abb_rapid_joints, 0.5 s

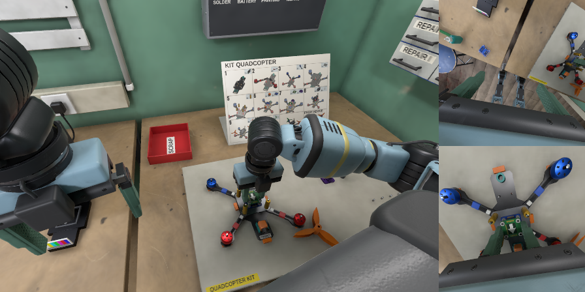R joints 73 53 -62 117 69 -96 67, 422 -258 875, 0 0 -100, -18 -98 0, 38. L joints 109 22 -65 119 -80 112 -82, 360 68 1097, 0 0 -100, 0 -100 0, 110. Torso joints 449. Base. Head -25 43. Camera 164 -35 1368, 66 -31 -68, -42 -91 0
T_ROB_R: MoveAbsJ [73.1,52.8,-61.6,117.0,68.6,-96.4,67.5], vmax, fine, tool0;
T_ROB_R: g_MoveTo 38.2;
T_ROB_L: MoveAbsJ [109.1,22.2,-65.2,118.5,-80.2,112.0,-82.2], vmax, fine, tool0;
T_ROB_L: g_MoveTo 110.0;
Set_torso [449.1];
Set_base [0.0,0.0,0.0];
Set_head [-24.9,43.1];

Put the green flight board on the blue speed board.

T_ROB_R: MoveAbsJ [72.1,52.6,-62.2,116.3,67.4,-95.2,67.1], vmax, fine, tool0;
T_ROB_R: g_MoveTo 28.2;
Set_base [0.1,0.0,0.0];
